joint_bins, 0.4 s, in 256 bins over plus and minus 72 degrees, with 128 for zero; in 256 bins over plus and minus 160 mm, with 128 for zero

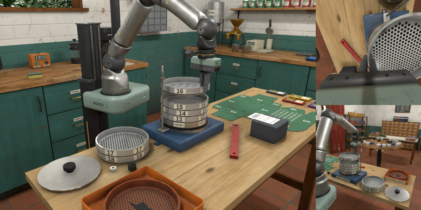R joints -8 29 -22 91 12 62 87, 578 -80 230, 1 0 -100, -97 25 -1, 5. Torso joints 519. Base. Camera 961 -1010 512, -51 79 -34, 84 54 0

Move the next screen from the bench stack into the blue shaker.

128 129 128 129 128 126 128 0 128 128 128 128
